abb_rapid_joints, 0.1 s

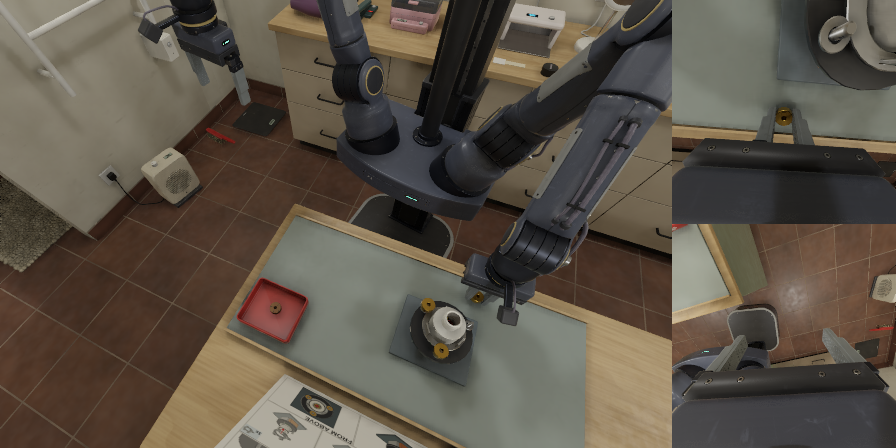R joints 8 1 6 85 -20 92 -3, 381 -336 280, 0 0 -100, 0 -100 0, 110. L joints -7 18 -23 116 -18 43 9, 382 305 31, 1 0 -100, 19 -98 0, 22. Torso joints 474. Base. Camera 722 190 662, -43 -32 -84, -57 82 -2
T_ROB_R: MoveAbsJ [7.8,1.4,5.5,85.4,-20.2,92.3,-3.2], vmax, fine, tool0;
T_ROB_R: g_MoveTo 110.0;
T_ROB_L: MoveAbsJ [-7.2,18.2,-23.0,116.0,-18.1,43.1,9.4], vmax, fine, tool0;
T_ROB_L: g_MoveTo 22.4;
Set_torso [473.7];
Set_base [0.0,0.0,0.0];

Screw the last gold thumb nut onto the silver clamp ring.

T_ROB_L: MoveAbsJ [-7.7,17.0,-22.8,115.5,-18.4,45.0,8.9], vmax, fine, tool0;
T_ROB_L: g_MoveTo 16.4;
